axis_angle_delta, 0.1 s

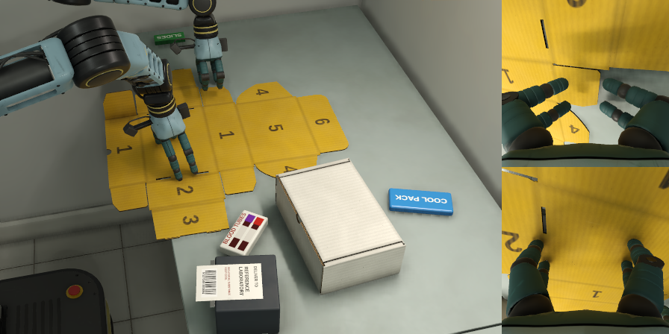R 461 17 16, 12 2 -99, -21 98 0, 112, tips 18 -66 131, 19 67 130, -19 66 131, -19 -66 131. L 586 248 13, -1 -30 -95, 3 95 -30, 40, tips 19 28 113, 19 -28 112, -19 -28 112, -19 28 112. Base. Camera 386 -1104 1003, 16 72 -68, 97 -22 -1

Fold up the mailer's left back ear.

right position: 0.0 0.0 -0.6; rotation: 0.92 -0.38 0.10 0.6; gripper: 10.2; thumb: 0.0 0.6 0.2; index: 0.0 -0.4 0.1; ring: 0.0 0.0 0.0
left position: 0.0 -0.6 -0.9; rotation: 0.04 0.36 -0.93 0.1; thumb: 0.0 -0.1 -0.1; index: 0.0 0.0 0.0; middle: 0.0 0.0 0.0; ring: 0.0 0.0 0.0
